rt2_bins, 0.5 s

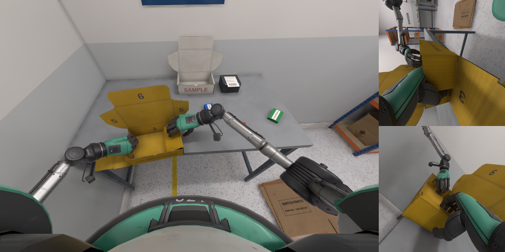R 418 55 910, 9 41 -91, -19 90 39, 57, tips 15 12 124, 22 84 125, 4 83 125, -12 82 122, -27 85 109. L 391 276 880, 75 -2 -66, 3 100 1, 0, tips 17 -42 123, 21 -54 126, 2 -50 125, -13 -47 122, -27 -48 109. Base. Head 0 52. Camera 85 0 1417, 60 0 -80, 0 -100 0

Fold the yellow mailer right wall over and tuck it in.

0 136 127 122 95 84 121 154 129 133 128 128 125 128 128 126 128 128 125 128 128 124 128 128 128 128 128 128 128 255 128 128 128 128 128 128 129 130 127 128 128 128 128 128 128 128 128 128 128 128
